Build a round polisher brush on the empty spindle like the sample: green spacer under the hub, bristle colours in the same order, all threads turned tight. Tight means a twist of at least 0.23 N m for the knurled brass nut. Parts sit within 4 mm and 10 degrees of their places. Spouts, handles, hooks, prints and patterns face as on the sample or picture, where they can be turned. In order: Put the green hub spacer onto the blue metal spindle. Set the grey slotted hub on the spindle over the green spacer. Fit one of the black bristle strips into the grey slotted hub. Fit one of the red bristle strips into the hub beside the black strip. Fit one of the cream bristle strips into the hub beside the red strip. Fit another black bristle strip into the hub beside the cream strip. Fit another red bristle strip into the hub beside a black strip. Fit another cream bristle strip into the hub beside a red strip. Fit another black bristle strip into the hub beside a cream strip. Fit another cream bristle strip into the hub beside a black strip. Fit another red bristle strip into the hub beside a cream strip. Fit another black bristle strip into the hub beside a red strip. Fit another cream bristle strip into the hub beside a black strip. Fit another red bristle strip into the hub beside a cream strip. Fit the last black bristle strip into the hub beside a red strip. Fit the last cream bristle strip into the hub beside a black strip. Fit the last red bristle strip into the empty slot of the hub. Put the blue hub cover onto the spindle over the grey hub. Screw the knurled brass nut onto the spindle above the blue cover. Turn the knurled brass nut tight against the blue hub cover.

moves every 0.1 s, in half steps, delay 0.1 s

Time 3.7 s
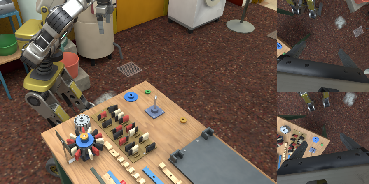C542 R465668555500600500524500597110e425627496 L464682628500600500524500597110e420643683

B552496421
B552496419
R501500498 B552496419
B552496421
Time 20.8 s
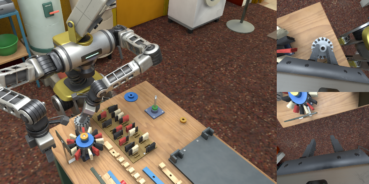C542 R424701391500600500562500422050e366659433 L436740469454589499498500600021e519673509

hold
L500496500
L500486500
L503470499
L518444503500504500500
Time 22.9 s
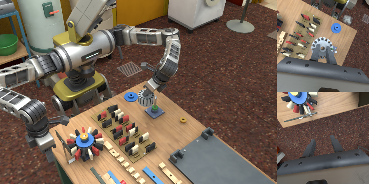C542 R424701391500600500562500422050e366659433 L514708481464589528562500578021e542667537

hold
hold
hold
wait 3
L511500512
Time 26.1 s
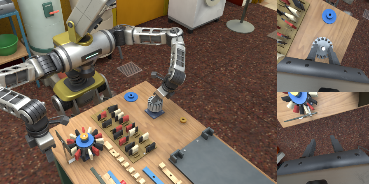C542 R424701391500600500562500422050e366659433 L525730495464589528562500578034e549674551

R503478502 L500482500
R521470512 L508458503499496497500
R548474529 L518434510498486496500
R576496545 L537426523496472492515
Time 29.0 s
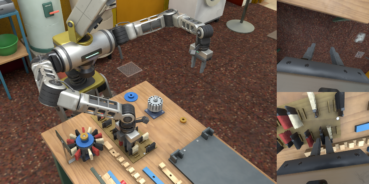C542 R493746432500600500563500422016e425664431 L580709531500600499438500579049e547669594

hold
hold
hold
R500492500
R500476500
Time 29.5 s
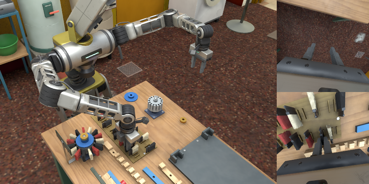C542 R492745432500600500563500422008e425664431 L580709531500600499438500579049e547669594

R508454510500496500500
R519430525500486500500
R537422548500472500500
R555432572500456500500
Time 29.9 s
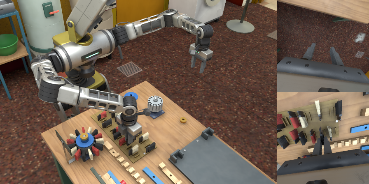C542 R497732437500600500571500429008e427659433 L580709531500600499438500579049e547669594

R568448588500446500500
R575460596500442500500e570490553
R575470598500440500500e576498560
R577476600500438500500e575506567
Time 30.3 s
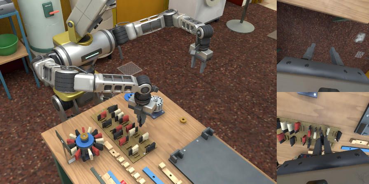C542 R512723457500600500593500464008e442657444 L580709531500600500438500579049e547669594

R573484594500442500500
R568496588501446498500
R553508568501458498500
R530520538500476500500
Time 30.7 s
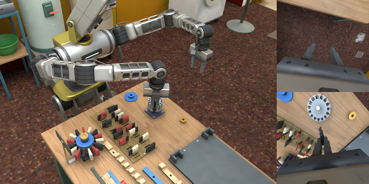C542 R525722476500600500600500502008e456661458 L580709531500600499438500579049e547669594

R511520515500490500500
R504512505
hold
hold
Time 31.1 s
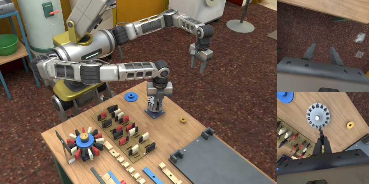C542 R527725478500600500600500507008e457663460 L580709531500600499438500579049e547669594

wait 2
R498506499500498500500
R498514499
R500522500
R500526500
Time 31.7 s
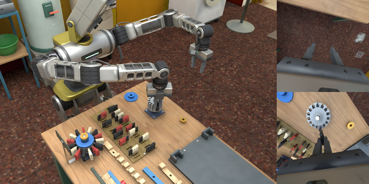C542 R527727478500600500600500508008e457665460 L580709531500600499438500579049e547669594

R500534500
R500540500
R500534500
R500524500
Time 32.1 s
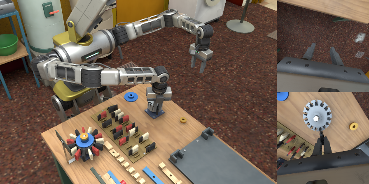C542 R527734478500600500600500508008e458668459 L580709531500600499438500579049e547669594

hold
hold
hold
hold
R498500499500502500510
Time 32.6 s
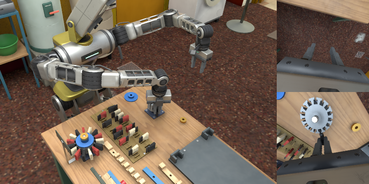C542 R527736478500600500600500508008e458669459 L580709531500600499438500579049e547669594

R498500499500502500507
R500498500
R500484500
R498466499
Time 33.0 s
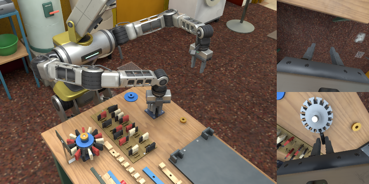C542 R527736477500600500600500507015e458668459 L580709531500600499438500579049e547669594

R491442492500506500500
R479432481500514500503
R452456457500532500500e450454456
R426494434500550500500
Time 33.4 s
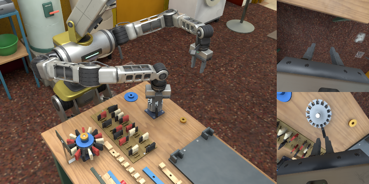C542 R524724475500600500600500500018e452660454 L580709531500600499438500579049e547669594

R410522419500560500500
R407530416500562500500
R404534417500564500500
R407534416500564500500e414490448
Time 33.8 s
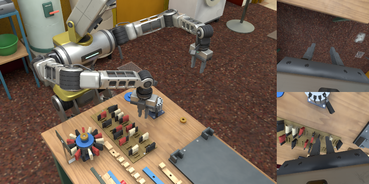C542 R505728458501600500590499457018e434657439 L580709531500600499438500579049e547669594

R413536422502560501500e419494459
R425536433502552501500e432500468
R450534456499534502500
R475528476499516502500
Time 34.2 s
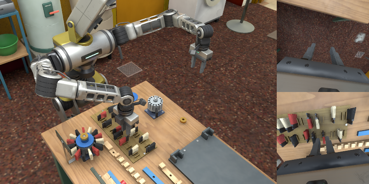C542 R488736442501600500566500424018e420656431 L580709531500600499438500579049e547669594

R491518492
hold
hold
hold
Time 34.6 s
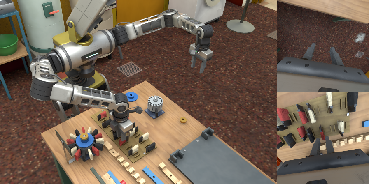C542 R486739440500600500563500422018e419657431 L580709531500600499438500579049e547669594

hold
R502512501
R502524501
R500532500
R500530500
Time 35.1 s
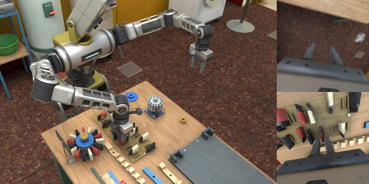C542 R486743440500600500563500422018e420659430 L580709531500600499438500579049e547669594

R500522500
R500510500500500500482
hold
hold
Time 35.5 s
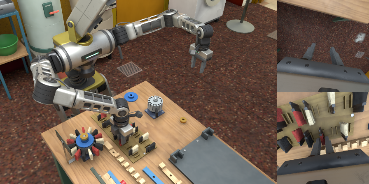C542 R486746441500600500563500422008e421661430 L580709531500600499438500579049e547669594

hold
R500498500
R500486500
R502470501
R507444507500498500500
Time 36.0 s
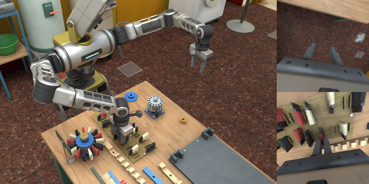C542 R486743441500600500563500422008e420659430 L580709531500600499438500579049e547669594

R516422519500492500500
R538418541500482500500
R556430563500474500500e548470536
R570450578500468500500e569480545
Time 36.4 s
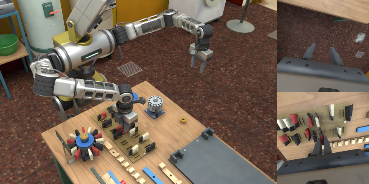C542 R493727449500600500571500430008e425653435 L580709531500600500438500579049e547669594

R579470586500466500500
R581484590500464500500 L500500500
R579492589501464498500
R574498583501468498500
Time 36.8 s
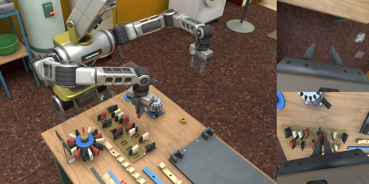C542 R510722467500600500587500451008e442654446 L580709531500600499438500579049e547669594

R563504570500472500500
R545510548498480499500
R525514527499488497500
R510510510
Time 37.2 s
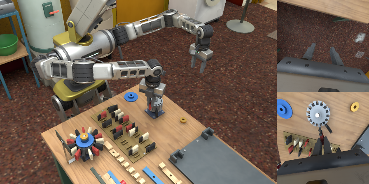C542 R520724478500600500594500465008e452658455 L580709531500600499438500579049e547669594

hold
hold
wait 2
R498508499
R500516500500502500500
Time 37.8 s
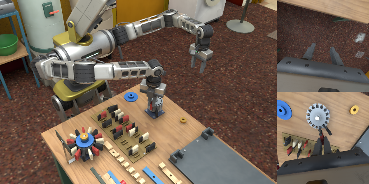C542 R520725479501600500594500465008e452659455 L580709531500600499438500579049e547669594

R501522498
R500524500
R500532500
R500540500500502500500e506512502
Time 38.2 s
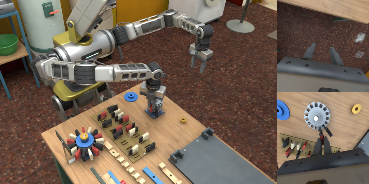C542 R520729479500600500594500465008e453661455 L580709531500600499438500579049e547669594

R500534500
R500520500
R499510502
hold
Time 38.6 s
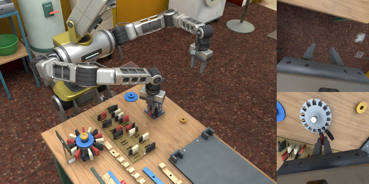C542 R520736479500600500593500464008e454663455 L580709531500600499438500579049e547669594

hold
R500500500
R500500500500500500510
R500500500500500500507
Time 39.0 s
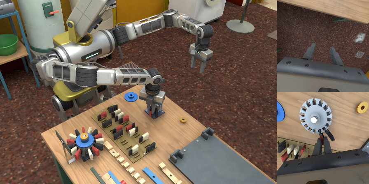C542 R520736479500600500593500464018e454663455 L580709531500600499438500579049e547669594

R500498500
R500486500
R499470497
R495446494500504500500
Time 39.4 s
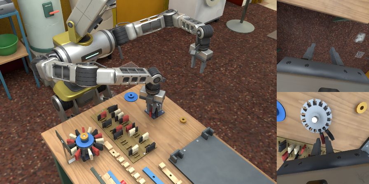C542 R520733479500600500593500464015e453661455 L580709531500600499438500579049e547669594

R486436485500510500503
R466460464500522500500
R445498442502534501500
R431528428502544501500
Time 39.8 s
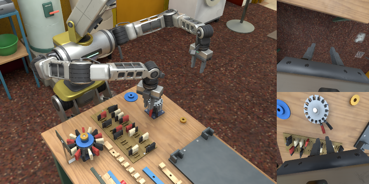C542 R513725471500600500587500450018e446656449 L580709531500600499438500579049e547669594

R426542424500546500500e434492444
R430548429499544502500e440496453
R440546439500538500500e450502463
R461542461500524500500
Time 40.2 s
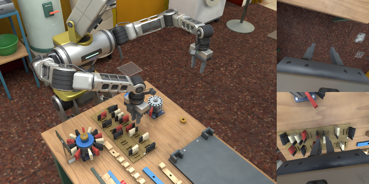C542 R499735457500600500566500425018e433655439 L580709531500600499438500579049e547669594

R482532480500512500500
R496516495
hold
R500500500
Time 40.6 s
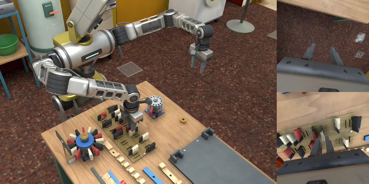C542 R496739454500600500562500422018e431656437 L580709531500600499438500579049e547669594

hold
R500502500
R500512500500498500500
R500524500500496500500
R502532501
R502530501
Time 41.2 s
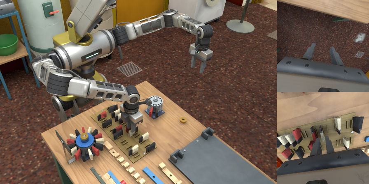C542 R496742454500600500564500423018e432659437 L580709531500600499438500579049e547669594

R500520500
R500510500
hold
hold
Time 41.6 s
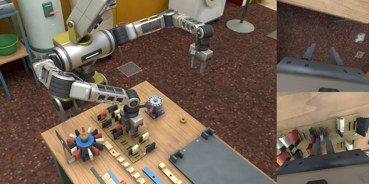C542 R496746454500600500564500423018e433660437 L580709531500600499438500579049e547669594

R500500500500500500482
hold
hold
hold
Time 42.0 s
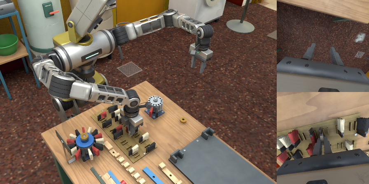C542 R496746454500600500564500423008e433660437 L580709531500600499438500579049e547669594

R501498498
R500488500
R502474501
R506452512
R515436525499498502500
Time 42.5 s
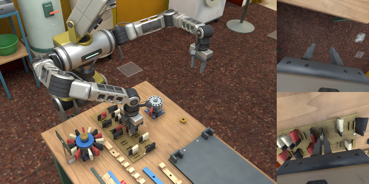C542 R497742454500600500564500423008e432658437 L580709531500600499438500579049e547669594

R529428547499494502500
R542432566500492500500
R550442579500492500500e548476550
R552452582500490500500e553482556
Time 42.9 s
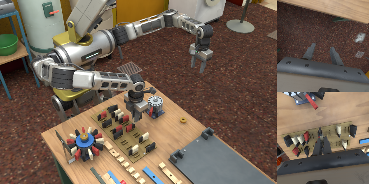C542 R504728465500600500567500426008e439652445 L580709531500600499438500579049e547669594

R549468580500490500500e552492555
R543488568500492500500e545504548
R528506544e530510530
R512518521e516512511
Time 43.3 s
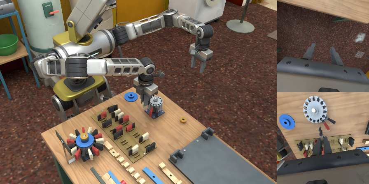C542 R513722481500600499571500430008e449652455 L580709531500600500438500579049e547669594

R504514505e504506501
Re501502498
hold
R500500500
